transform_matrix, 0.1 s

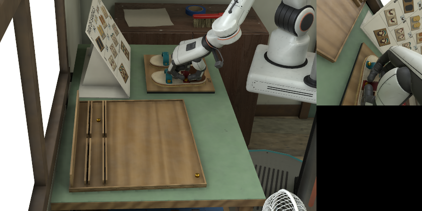R 411 218 40, 4 -37 -93, 99 15 -2, 2, tips 24 50 154, 26 81 156, 9 64 90, -14 61 80, -31 59 72. Base. Camera 86 1765 923, 23 -81 -54, -96 -29 4
matrix: -0.147 0.989 0.035 0.411 0.918 0.149 -0.368 0.218 -0.369 -0.022 -0.929 0.040; gripper: 0.002; thumb: 0.024 0.050 0.154; index: 0.026 0.081 0.156; middle: 0.009 0.064 0.090; ring: -0.014 0.061 0.080; little: -0.031 0.059 0.072
base: 0.000 0.000 0.000

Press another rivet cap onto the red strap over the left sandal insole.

matrix: -0.144 0.989 0.042 0.411 0.916 0.149 -0.373 0.219 -0.375 -0.015 -0.927 0.044; gripper: 0.005; thumb: 0.024 0.047 0.155; index: 0.025 0.085 0.156; middle: 0.009 0.062 0.099; ring: -0.014 0.060 0.085; little: -0.031 0.058 0.077
